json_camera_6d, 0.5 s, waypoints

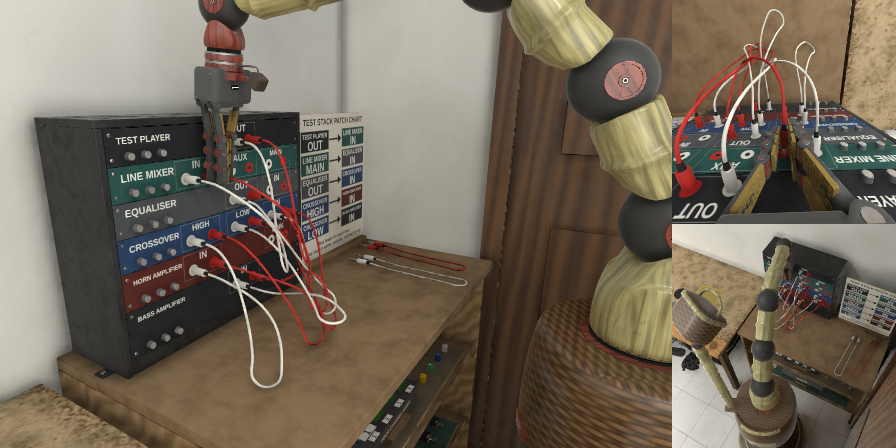R -207 -97 835, -10 94 34, -53 24 -82, 12. Base. Camera 461, 0 -96 -27
{"arm": {"position": [-0.207, -0.097, 0.835], "rotation": [0.845, 0.257, -0.469, -0.526, 0.242, -0.816], "gripper": 0.012}, "base": [0.000, 0.000, 0.000]}

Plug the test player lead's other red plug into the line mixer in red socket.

{"arm": {"position": [-0.205, -0.097, 0.834], "rotation": [0.845, 0.257, -0.469, -0.526, 0.242, -0.815], "gripper": 0.027}, "base": [0.000, 0.000, 0.000]}
